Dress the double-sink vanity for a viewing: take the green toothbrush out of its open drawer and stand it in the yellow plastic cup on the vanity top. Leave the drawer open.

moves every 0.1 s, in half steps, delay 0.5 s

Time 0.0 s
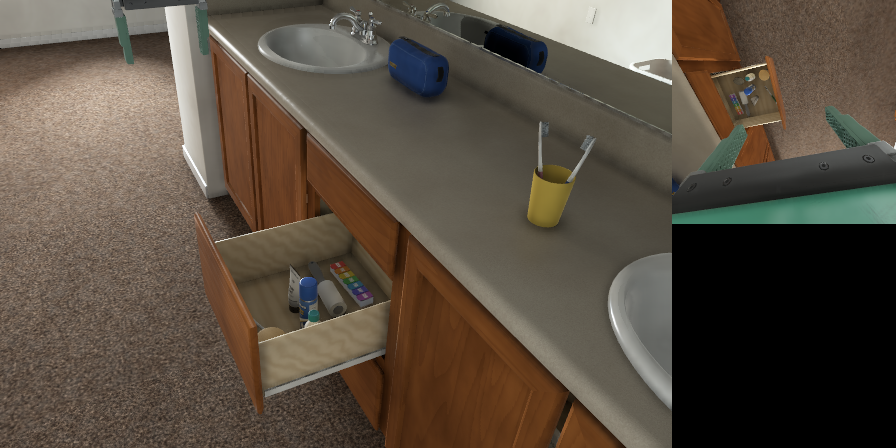C534 R437576480500600500411500455110e356530508

hold
B503500500
B512500500
B525500500
B537499500
B548499500
B556500501
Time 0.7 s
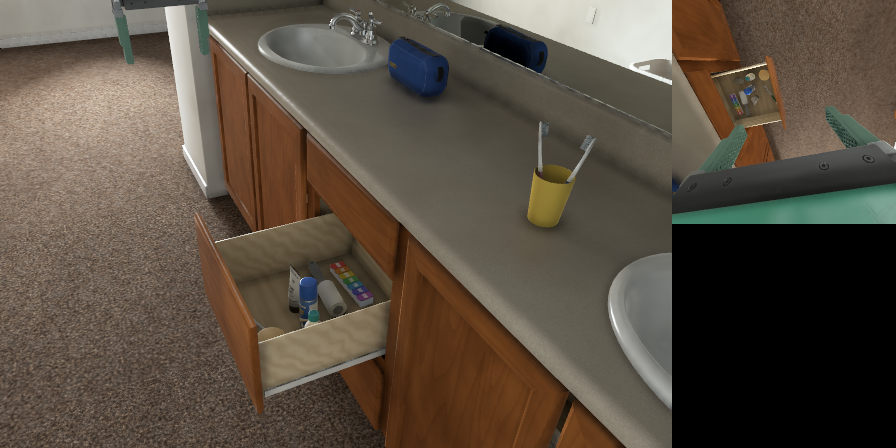C534 R437576480500600500411500455110e356530508

B563500501
B566499500
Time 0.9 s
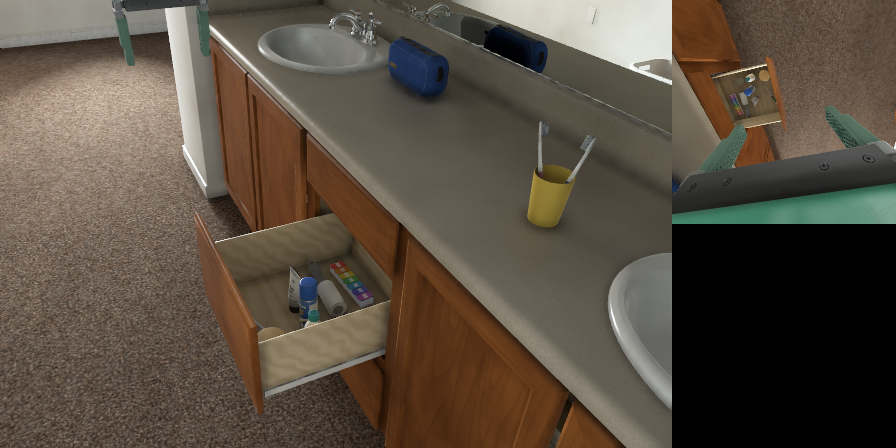C534 R440576474500600500411500455110e358530504

B568499500
B566499500
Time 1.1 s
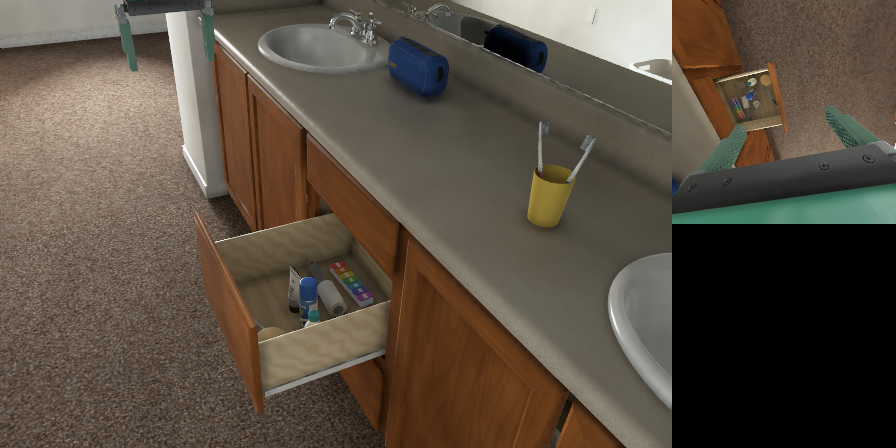C534 R442576467500600500411500455110e362530495

B562499501
B555499500
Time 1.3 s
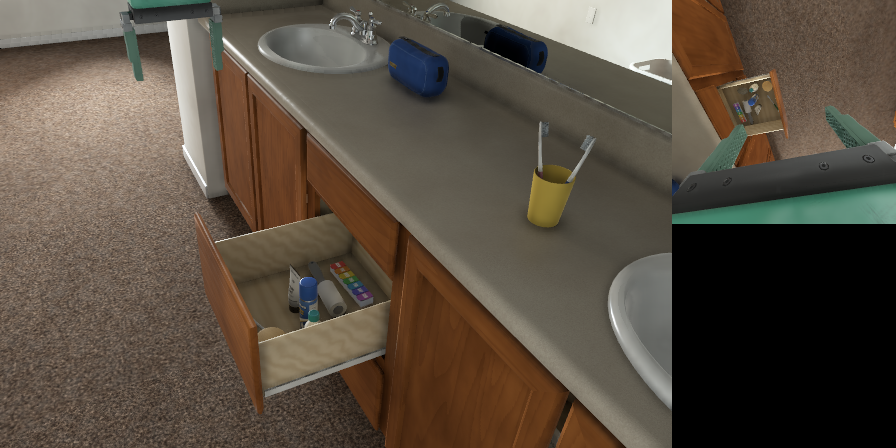C534 R449576456500600500411500454110e368530484

B547499500
B537500500
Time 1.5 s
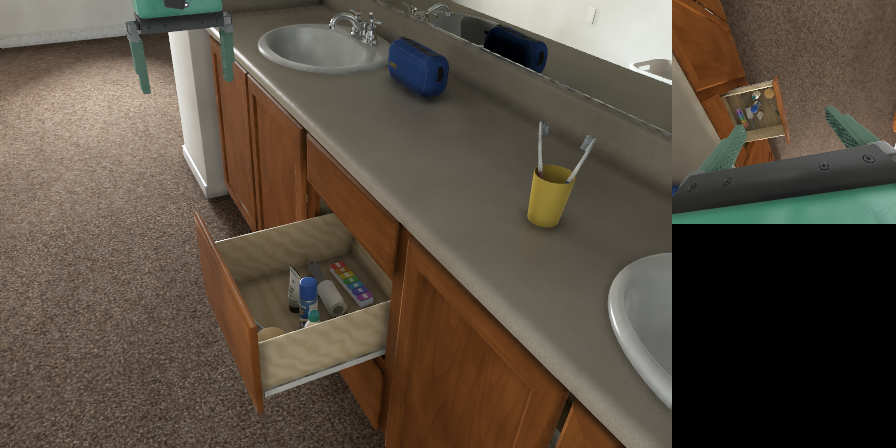C534 R455576443500600500411500455110e374530471

B526500501
B513500500
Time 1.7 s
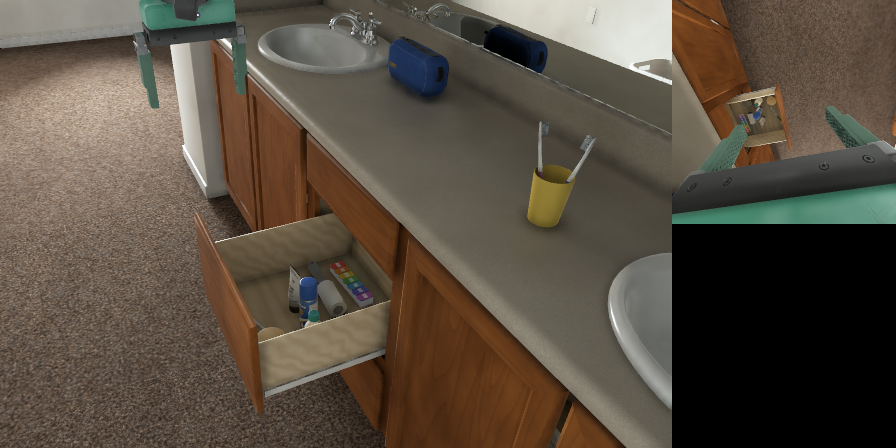C534 R461575430500600500411500454110e380530459

hold
hold
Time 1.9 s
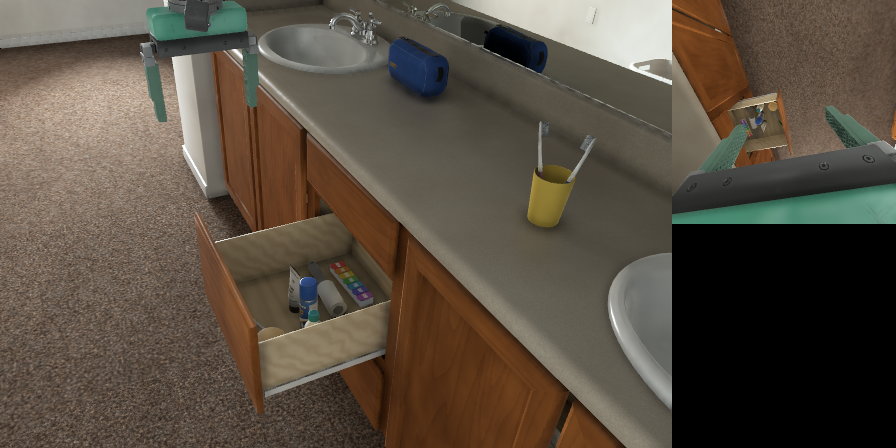C534 R466575421500600500411500454110e385530450

hold
hold
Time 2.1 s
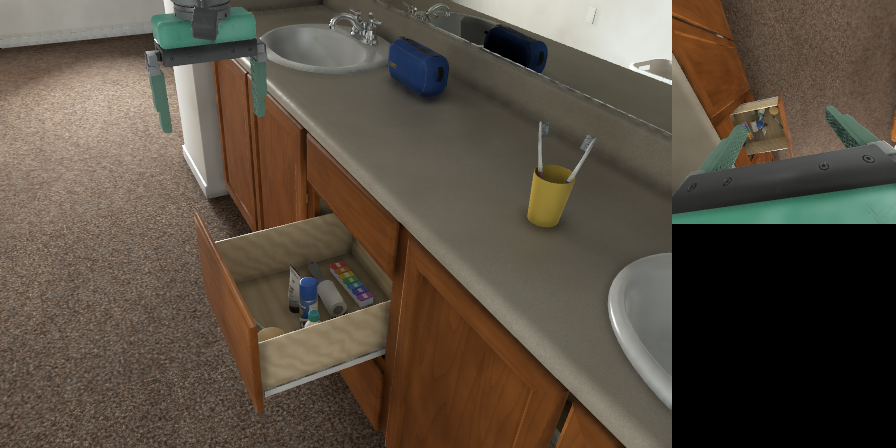C534 R469575416500600500411500454110e388530444

hold
R498520520500500500497
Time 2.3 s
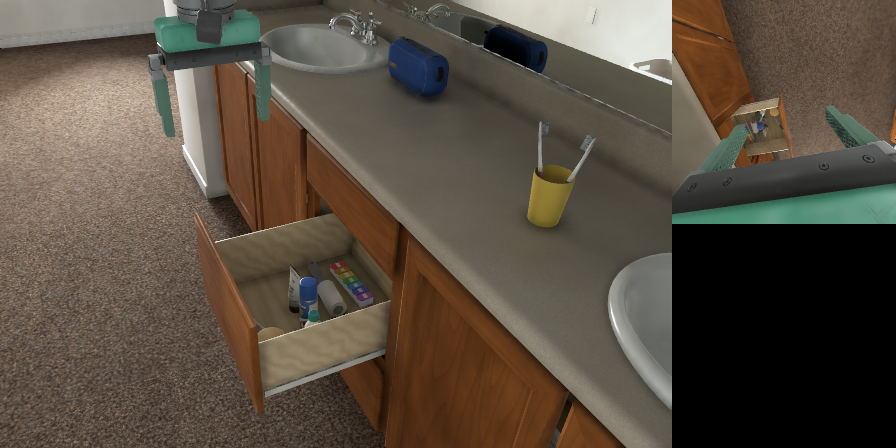C534 R469575415500600500411500454110e388530443

R496542541500498500492
R493566564
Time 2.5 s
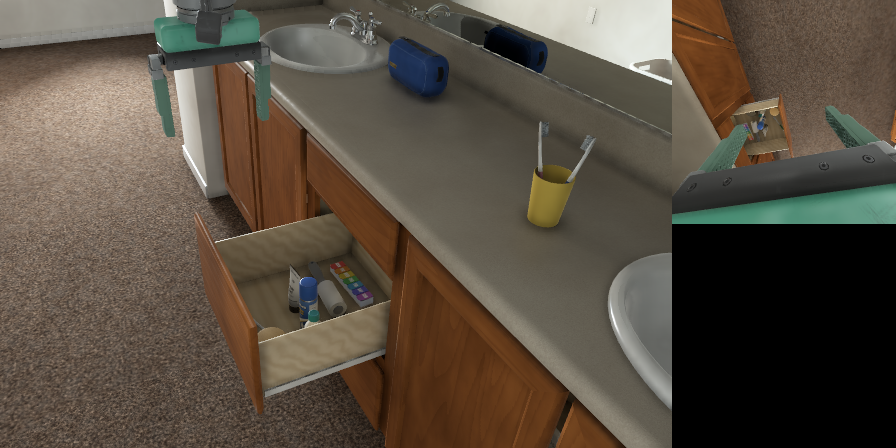C534 R469576415500600500411500454110e388530443

R495576575500496500495e471532498
R494584582500494500500e476536498
R493586585502490499495e478534499
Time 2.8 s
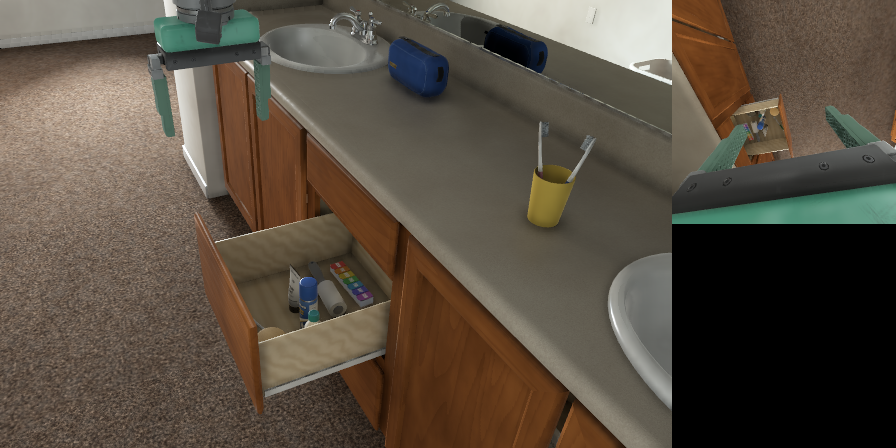C534 R469576416500600500411500455107e388530443

R492588586502490499500
R491590588502490499495
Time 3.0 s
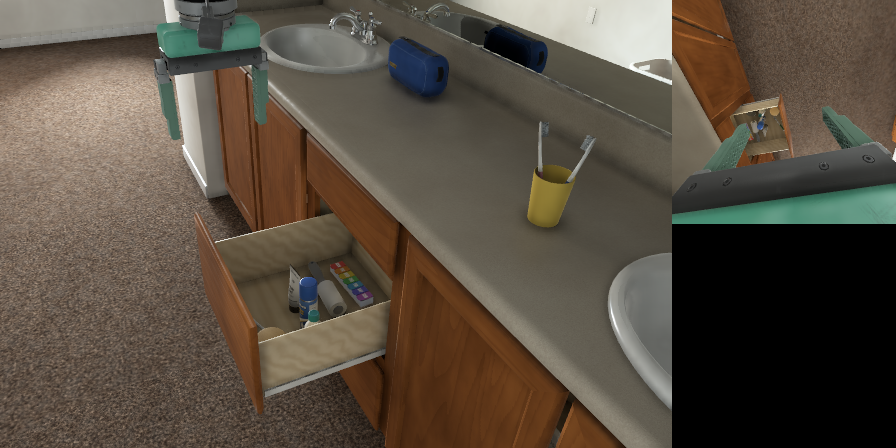C534 R468581420500600500411500454102e385533443

R493588587500490500500
R493588587501490502495
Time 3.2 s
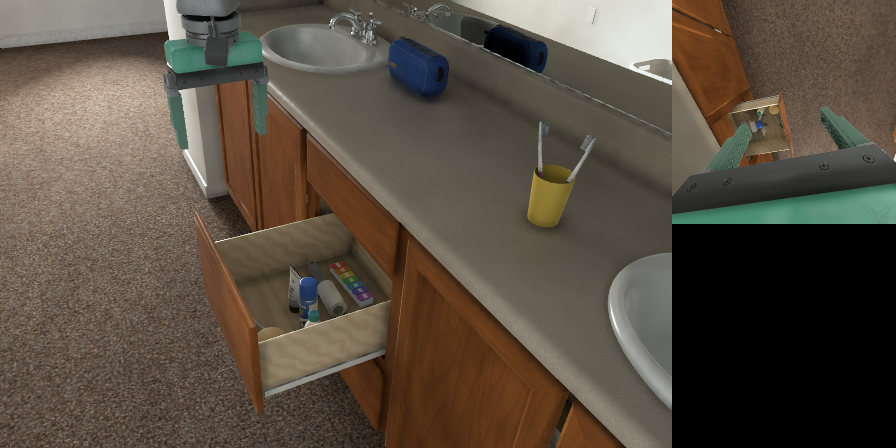C534 R468588428500600499412500453097e382536443

R493588587501490502500
R493588587502490499494e513544499
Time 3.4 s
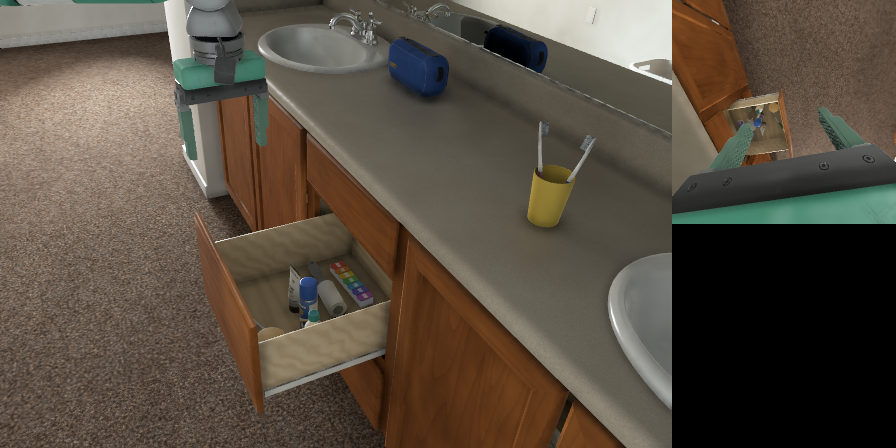C534 R467597436500600500413500450092e380540443

R492586586502490499500e513542499
R492588586500488500495e521548500
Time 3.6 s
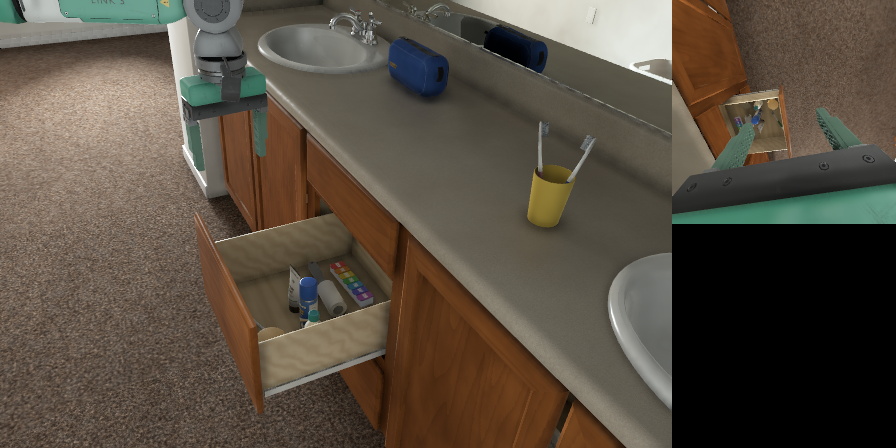C534 R467606444500600500415500447087e380545443

R492588586500488500500e526554501
R493588587500490500495e532558503
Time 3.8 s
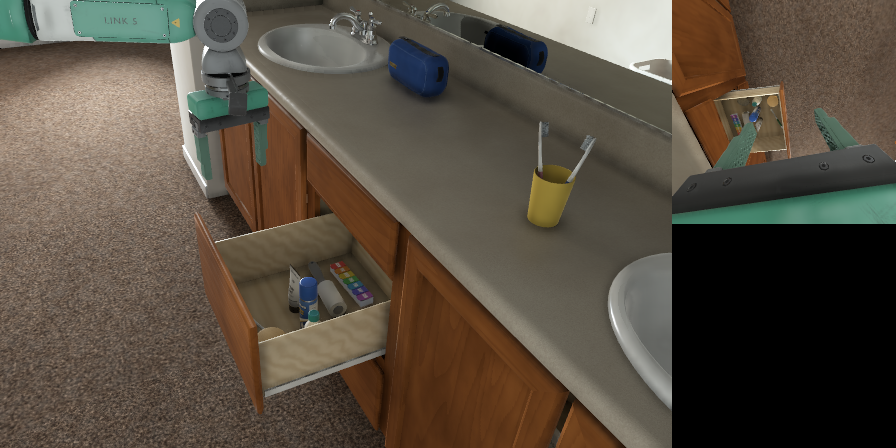C534 R466614453500600500417499444082e381550442

R493588585500490500500e535560505
R493590585500490500495e537564509
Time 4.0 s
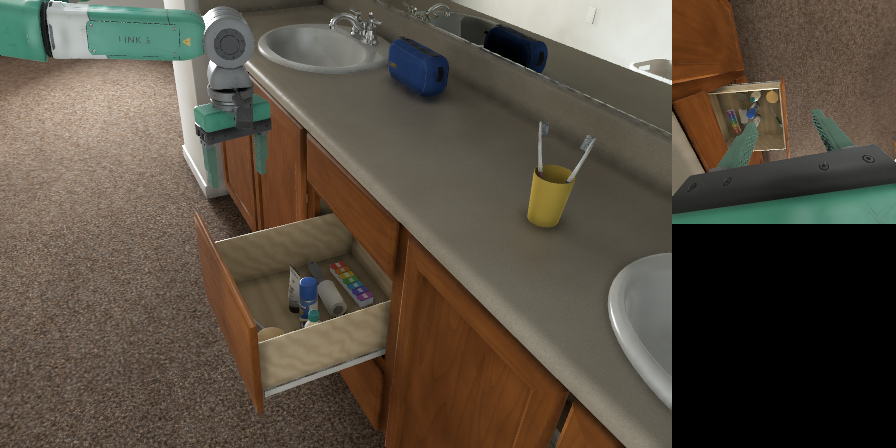C534 R465623461500600500419500441076e382553442

R492592583502490499500e538566513
R492594578502490499497e541568518
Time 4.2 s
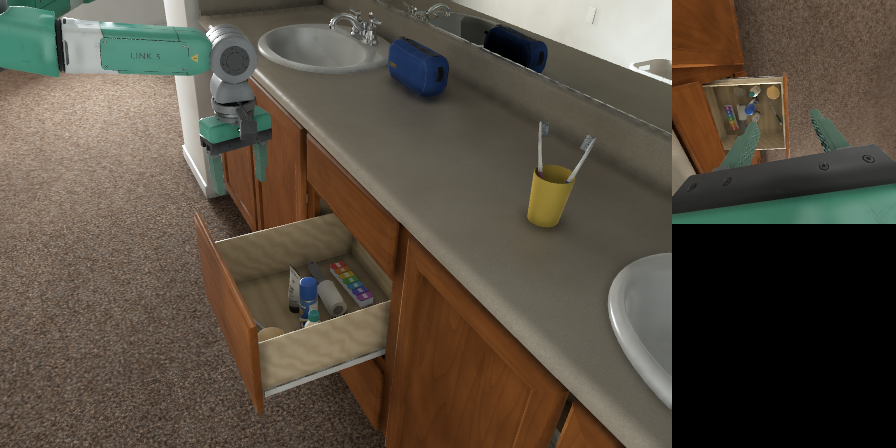C534 R464632470500600500421500438071e385559442

R493596576500490500500
R493596576500490500500
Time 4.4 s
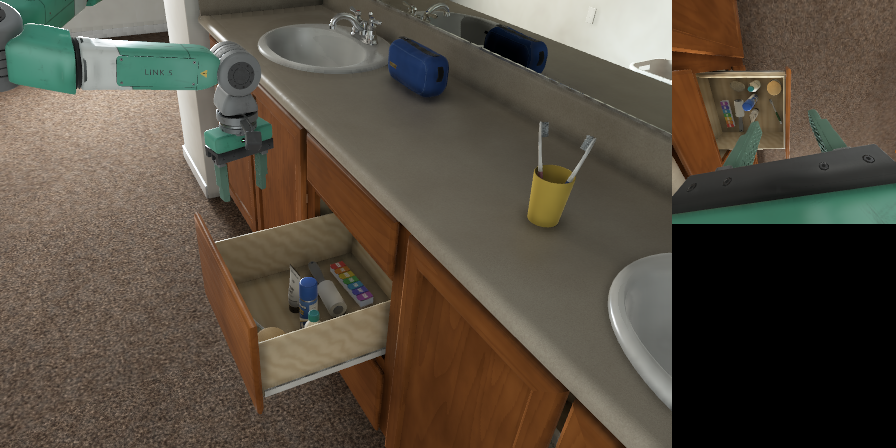C534 R464641478500600500423500436066e388565443

R494598573500490500500
R494600570500492500500e538570534
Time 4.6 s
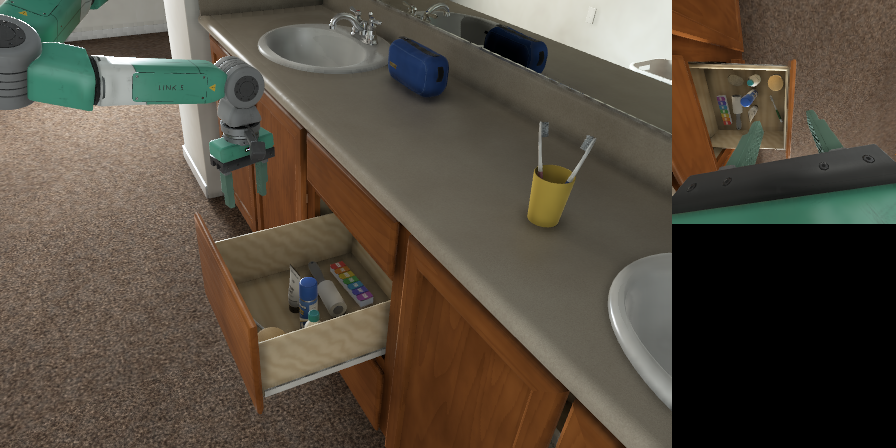C534 R463649486500600500426500433061e392571444

R495604567500494500500e536570539
R495604563e529570543
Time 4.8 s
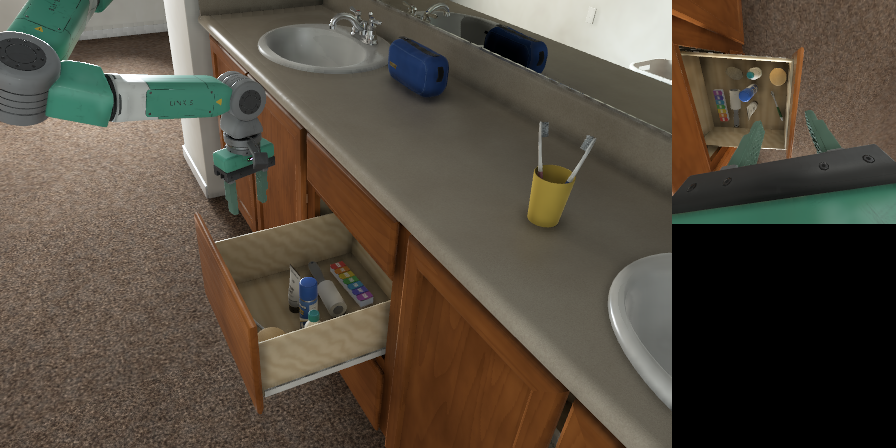C534 R463659494500600500428500431058e396578446

R493606557500498500500e522570547
R496608553e520568551
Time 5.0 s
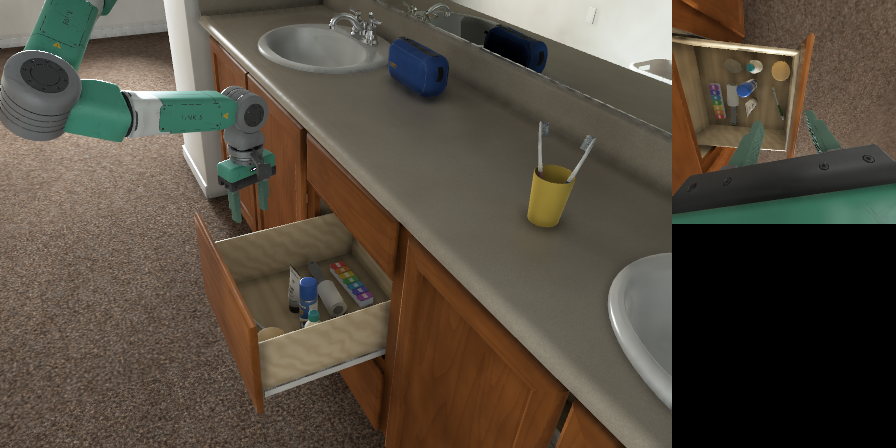C534 R462671503500600500431500428058e400586449

R496614546e518566555
R496616541e515562558
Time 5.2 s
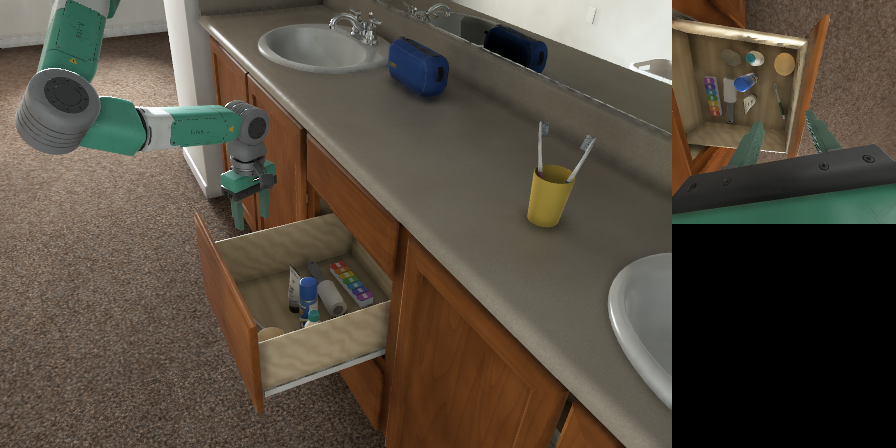C534 R461681510500600500433500426058e404593453

R497618534e513558559
R497618527e513554559
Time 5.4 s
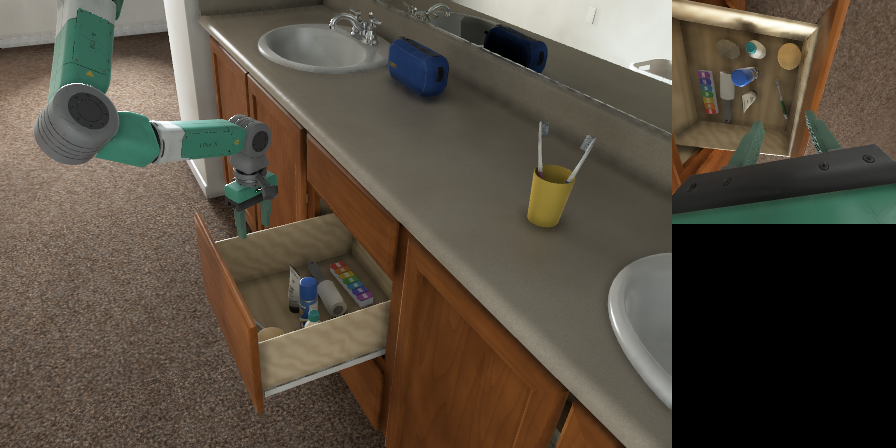C534 R461689514499600500433500426058e406600457

R498620517e513552562
R498620508e512548565
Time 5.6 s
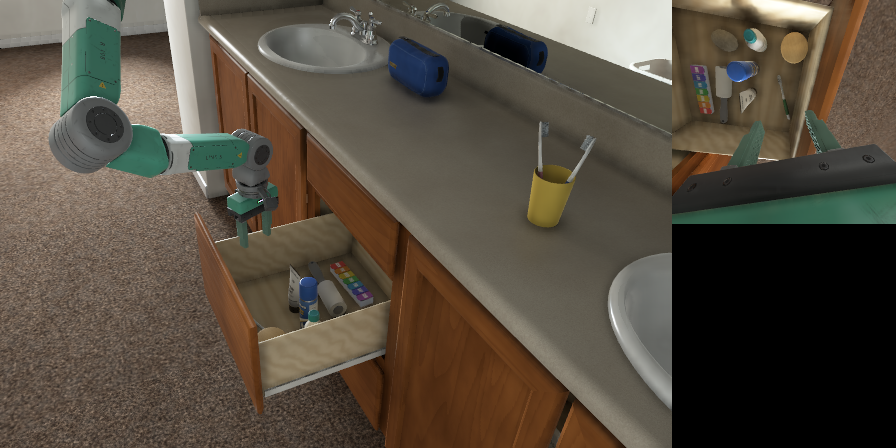C534 R461700519499600500433499425058e409606463

R500620504e513548571
R501616502e516544576
